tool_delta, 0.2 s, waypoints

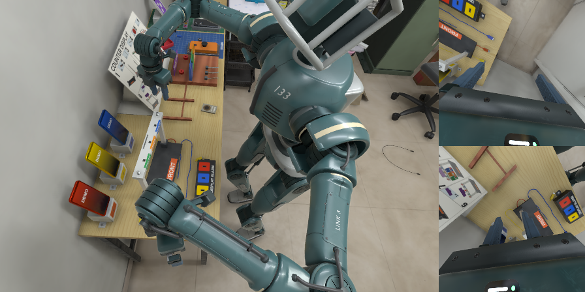R -181 684 664, 5 100 2, 86 -4 -51, 42. L -70 594 136, 1 100 -1, 23 -1 -97, 110. Base. Camera 906, 5 84 54, 100 -6 0

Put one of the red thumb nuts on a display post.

R553473519499502515500 L500500500500500500500 B500500500
